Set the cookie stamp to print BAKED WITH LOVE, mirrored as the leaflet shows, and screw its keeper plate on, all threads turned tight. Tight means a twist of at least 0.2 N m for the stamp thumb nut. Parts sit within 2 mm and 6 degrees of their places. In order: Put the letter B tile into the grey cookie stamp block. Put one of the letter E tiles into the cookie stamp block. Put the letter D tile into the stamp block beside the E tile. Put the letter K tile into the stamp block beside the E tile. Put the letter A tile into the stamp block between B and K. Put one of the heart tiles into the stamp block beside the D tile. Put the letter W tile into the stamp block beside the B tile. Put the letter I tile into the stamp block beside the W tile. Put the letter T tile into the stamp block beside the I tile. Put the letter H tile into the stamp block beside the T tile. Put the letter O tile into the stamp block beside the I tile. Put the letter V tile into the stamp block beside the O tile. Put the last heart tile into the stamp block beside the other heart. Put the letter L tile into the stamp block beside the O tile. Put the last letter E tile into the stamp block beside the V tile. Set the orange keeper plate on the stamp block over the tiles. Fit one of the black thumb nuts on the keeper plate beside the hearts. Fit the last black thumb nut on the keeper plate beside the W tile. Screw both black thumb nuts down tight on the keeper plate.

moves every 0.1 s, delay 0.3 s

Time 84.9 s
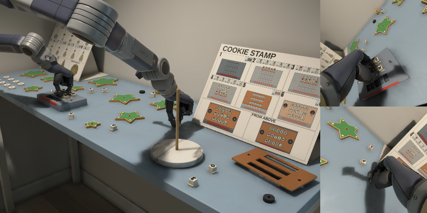C520 R510611525500600500572500569003t515534624i516560625m506544572r490540564l479539557e456519449 L398606585496600505428500431003t516467624i517442625m506455562r490457555l478459550e309558599

Rm500500497r500500497l500500498
Rm500500497r500500497l500500498
R499499500
Rm500500497r499501498l500501498
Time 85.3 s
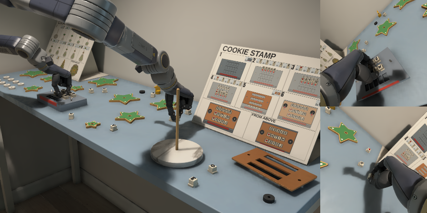C520 R510607525500600500572500569003t515534624i516560625m506544568r491540560l479540554e456517447 L398606585499600504428502430003t516467624i517442625m506455562r490457555l478459550e307558599

L498501499
hold
Rm500501498r500501499l500501499
hold
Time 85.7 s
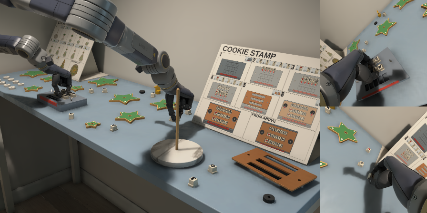C520 R510607525500600500572500569003t515534624i516560625m506544565r490541557l479540552e456517448 L398606585499600504428502430003t516467624i517442625m506455562r490457555l478459550e307558599

hold
R498487500r500501499e503490500 L497501498t501492498i501509497
R495475502e502482495 Lt499500500i500501500
R481472509500500501500e500485493 L496500498t500502500i500499500
R465476518e499494495 L496498498t500503500i500498500
R453485525500500501500e498506499 L497494499t500504500i500498499
